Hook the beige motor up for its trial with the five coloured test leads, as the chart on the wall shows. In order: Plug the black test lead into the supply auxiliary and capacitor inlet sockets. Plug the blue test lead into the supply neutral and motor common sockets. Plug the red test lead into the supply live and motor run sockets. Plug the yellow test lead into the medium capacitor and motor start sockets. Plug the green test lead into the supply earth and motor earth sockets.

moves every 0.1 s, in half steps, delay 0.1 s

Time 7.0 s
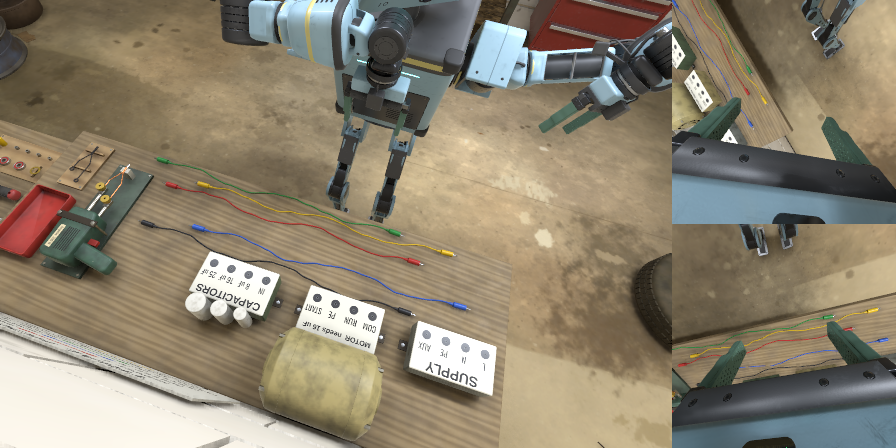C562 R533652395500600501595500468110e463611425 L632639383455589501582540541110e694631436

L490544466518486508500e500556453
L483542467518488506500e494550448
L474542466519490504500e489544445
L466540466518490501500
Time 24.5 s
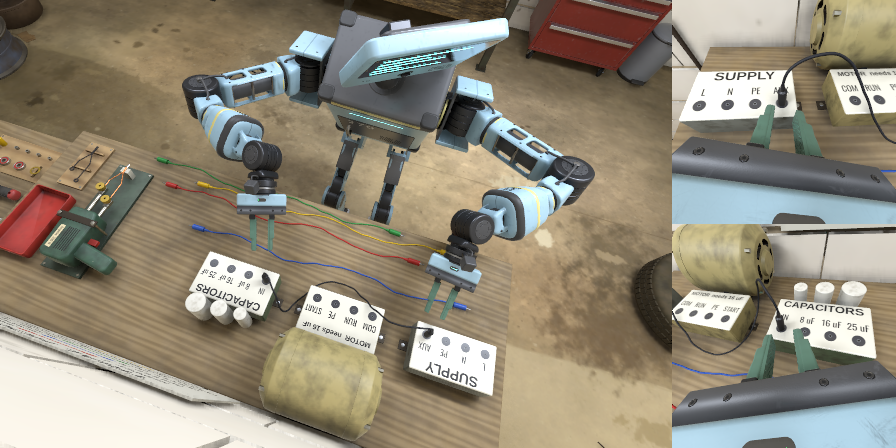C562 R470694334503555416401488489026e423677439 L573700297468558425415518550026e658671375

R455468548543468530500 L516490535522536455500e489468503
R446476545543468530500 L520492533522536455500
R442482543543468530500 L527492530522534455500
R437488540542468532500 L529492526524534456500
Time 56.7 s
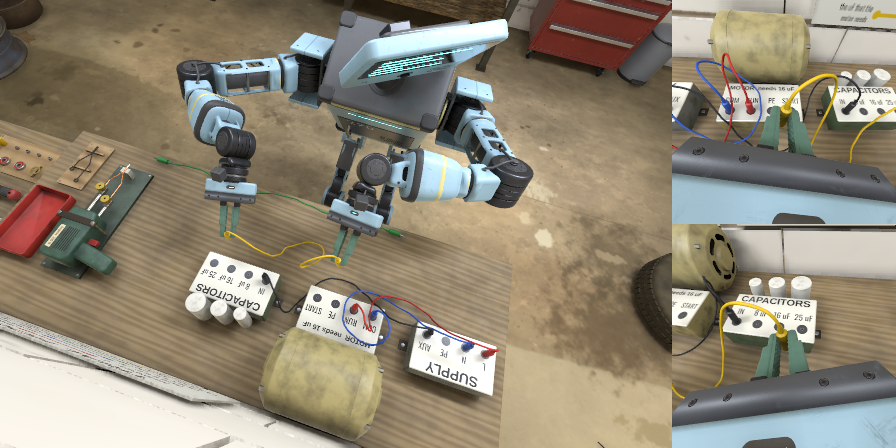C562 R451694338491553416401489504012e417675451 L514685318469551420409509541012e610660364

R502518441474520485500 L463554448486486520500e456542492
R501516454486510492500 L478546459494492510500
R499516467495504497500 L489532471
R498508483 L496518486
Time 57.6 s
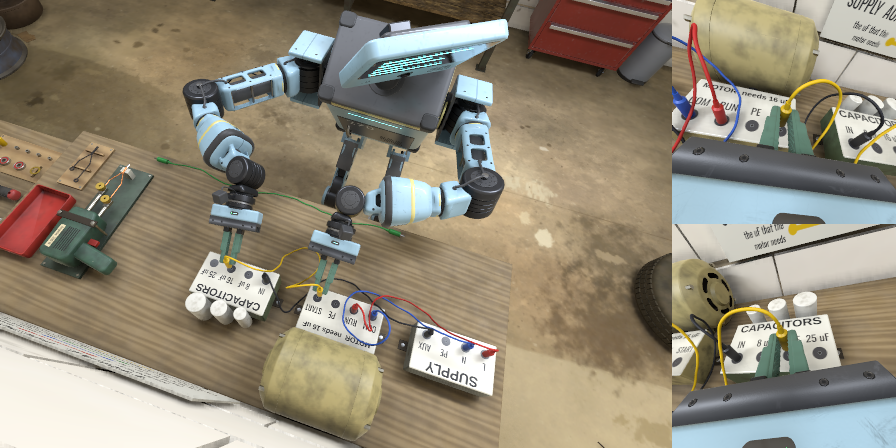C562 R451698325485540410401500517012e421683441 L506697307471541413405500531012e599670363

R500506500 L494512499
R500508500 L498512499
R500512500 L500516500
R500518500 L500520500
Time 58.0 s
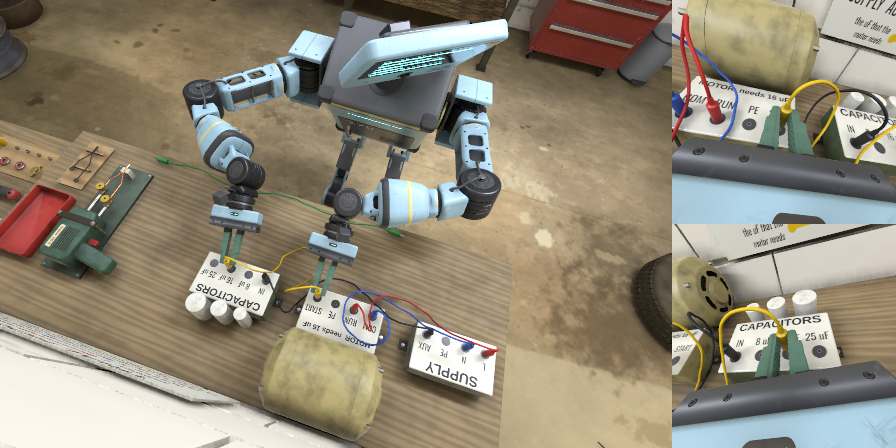C562 R451699325485541410401500517012e421683441 L505699307471541413405500531012e597671363

R498522499 L500522500
R498524499 L501526498501500498500
R498528499503500499500 L501530498
R497532498504500500500 L501532498504500498500
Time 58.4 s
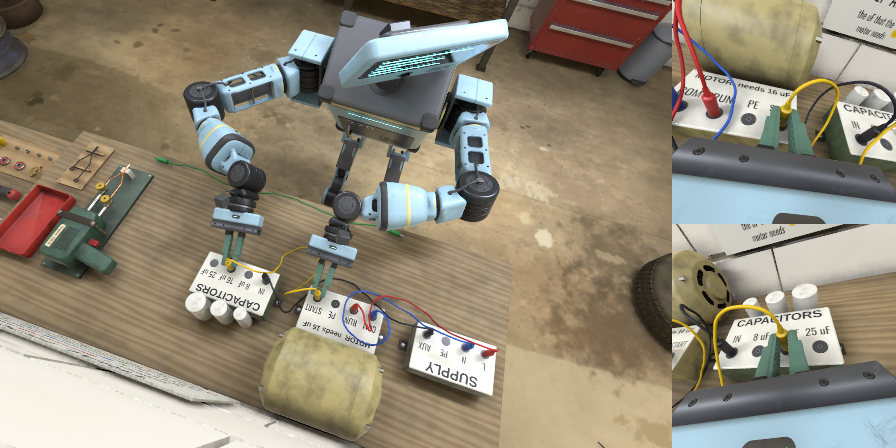C562 R451703325485540409401500516012e421686441 L505702307471540413405500532012e597673362

R498534496507500500500 L501536498506500497500
R498534496e502498497 L501536498508500495500
R498536496508502498500e502498497 L499538497
hold
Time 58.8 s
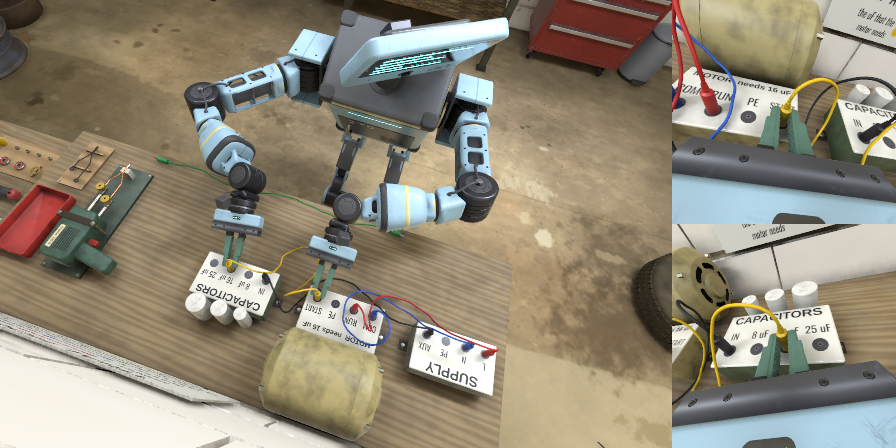C562 R451704325485539409401500516012e421686441 L505704307470539413405500532012e597675362

L499538497509500496500
hold
R498534496 L499536497
R497524498508500498500 L501526498506500497500
R498514499505500499500 L501514498
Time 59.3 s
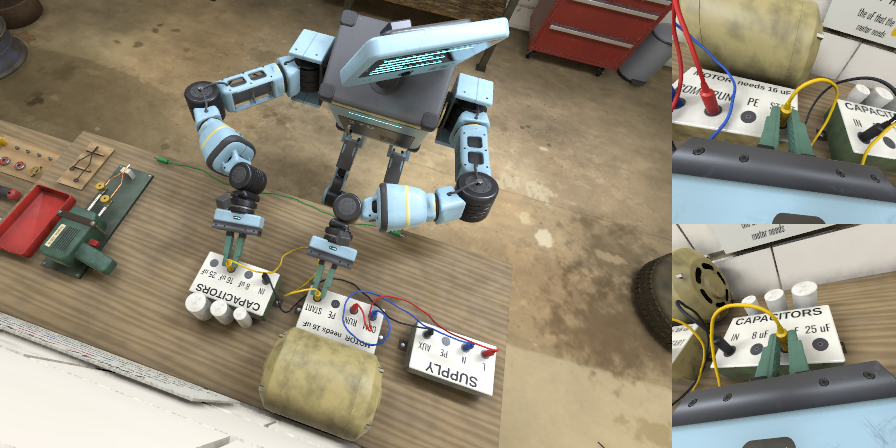C562 R451704325485539409401500516012e421686441 L505704307470539413405499532012e597675362

R498506499 L501508498504500498500
R498502499 L501502498
R498500499
R498500499500500500500
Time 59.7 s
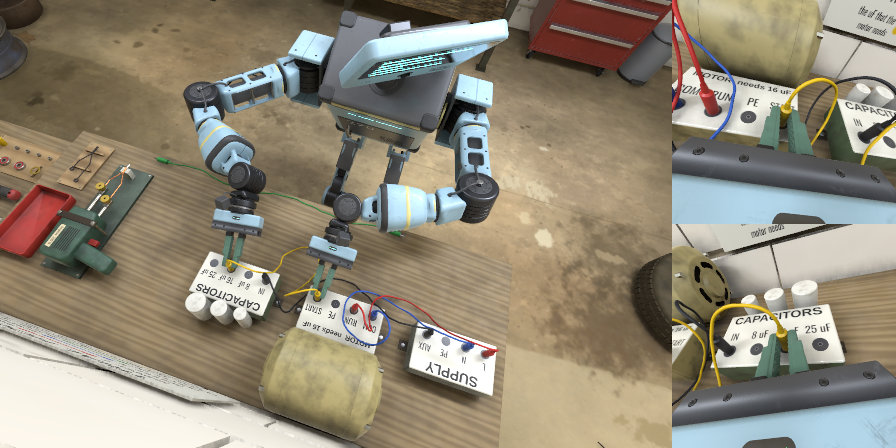C562 R451704325485541410401500516012e421685441 L505704307470540413405500532012e598674362

hold
hold
R498500499500502500514 L502500501501498498514
hold
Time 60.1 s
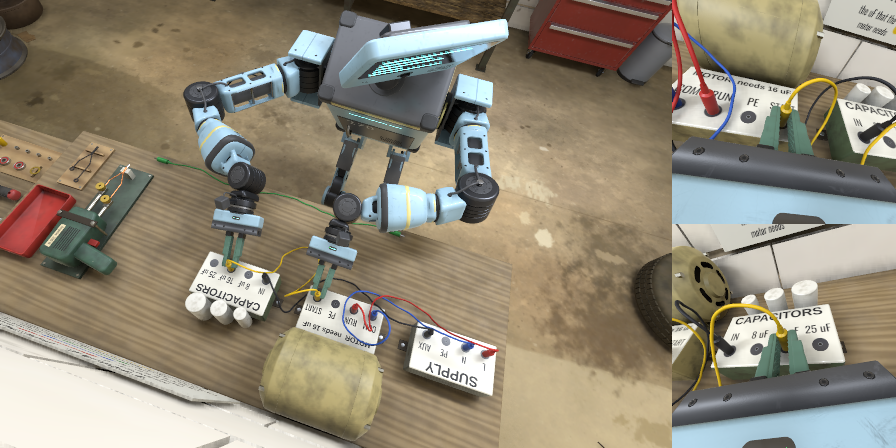C562 R451704325485541410401501516012e421685441 L505704307471540413405500532013e598674362

L500500500500500500500
L498500499
hold
hold
R503492518 L506492517e508484502
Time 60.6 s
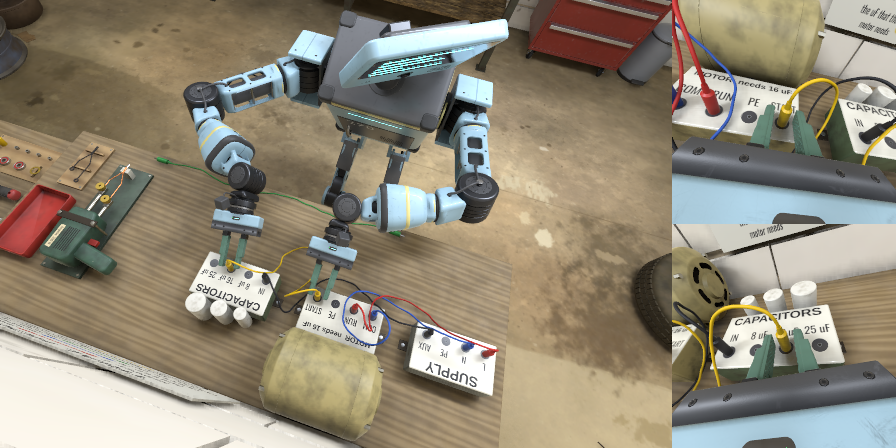C562 R451704325485541410401501517026e421685441 L505704307471541413405500532026e597674362

R504482540 L514484536501502498500
R501466566501498503500 L521478554503508490500
R493458582507494504500e473470561 L525478564508516479500
R480460588521484512500 L528480563515524467500
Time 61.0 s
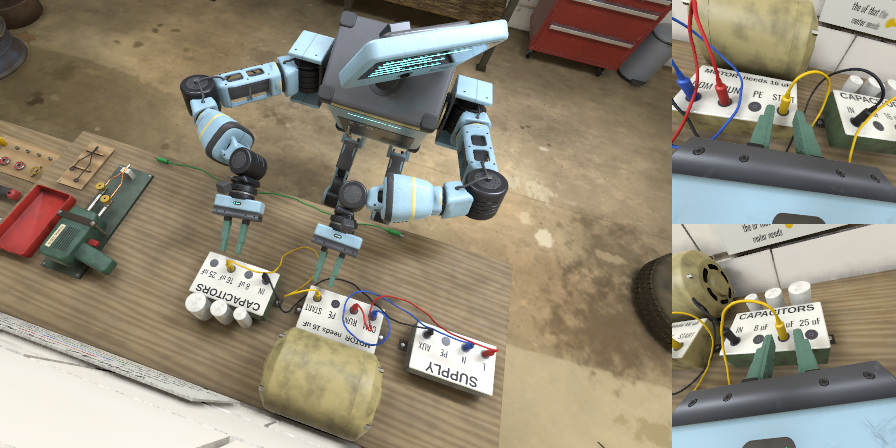C562 R451699335485541410401499516026e418684447 L508700315469544416407504536026e601670362

R468468590536474521503 L531486558517532459503
R455476587543470525500 L534492553519534456500
R448480588543468525500 L539494548520534454500
R440486586543466525500 L542494548519534456500
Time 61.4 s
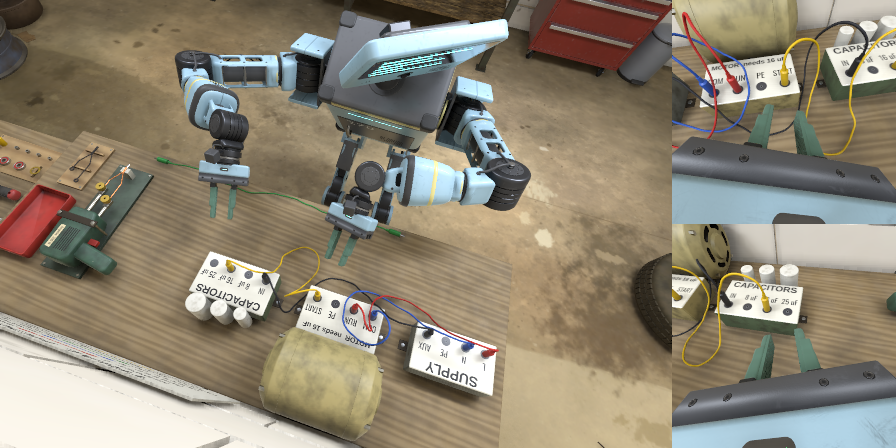C562 R443692354493561421402482495029e413676462 L515697328467564430422524558029e610662364

R436490585543466525500 L544496547519534456500
R434494584546466525500 L548498545521534457500
R431496582545468526500e501484522 L551500544521534457500e517476510
R427498580545468526500e502482517 L553502543520534454500
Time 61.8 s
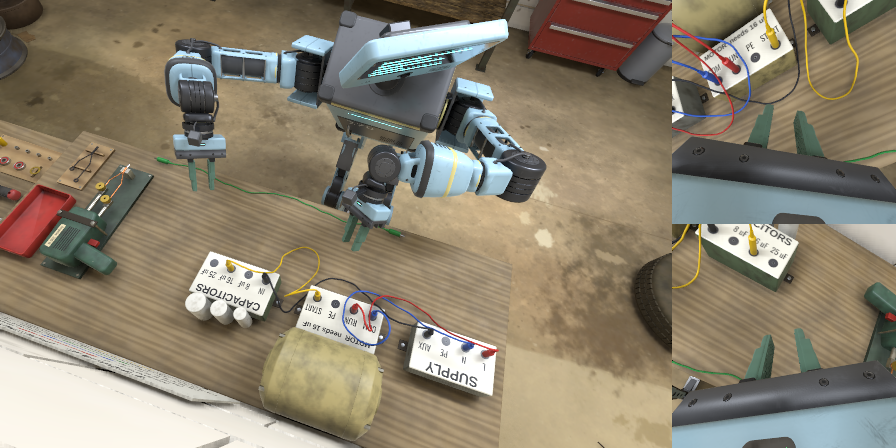C562 R429690373497582443411471464029e411673472 L525696338475582449451534580029e615656366

R423502583543468525500 L553502543520534454500
R422506582543468525500 L555504541519534456500
R421508579545468526500 L557504538519534456500
R421512579545468526500 L558506539519534456500
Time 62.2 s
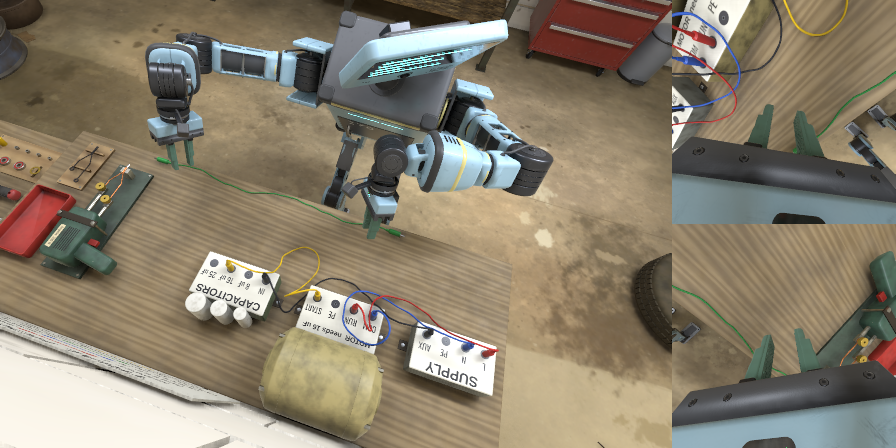C562 R413690390490595470430472435029e411671476 L537696348493594466485533593029e618652368

R419518578545468526500 L557510538519534456500
R418526577544470528500 L558514536519534456500
R422532573542470527500 L557518534519534456500
R430544563541470524500e497510524 L550524529518532457500
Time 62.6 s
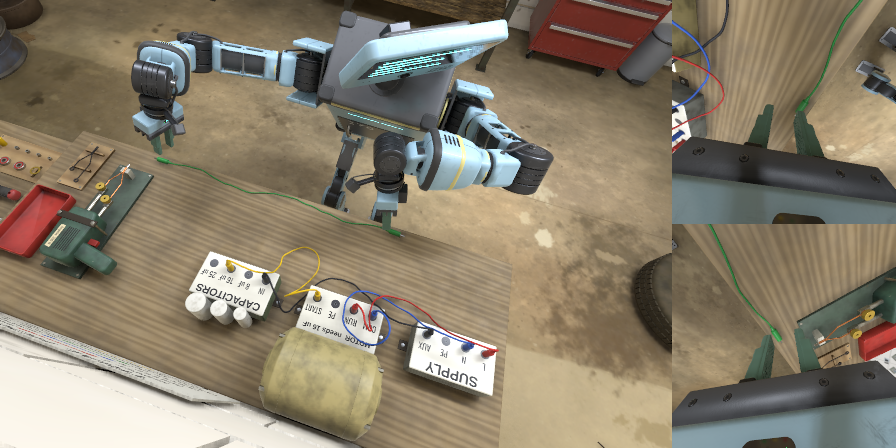C562 R396694407475597497452485413029e411672479 L550698356517596479520518596029e617651368

R442552552536474521500 L540528523517528464500e485502498
R463550531522484513500 L529532515511520474500e492494502
R482544515510494506500 L518532508506510485500e495490504
R494526506 L507522504503504495500e496494502
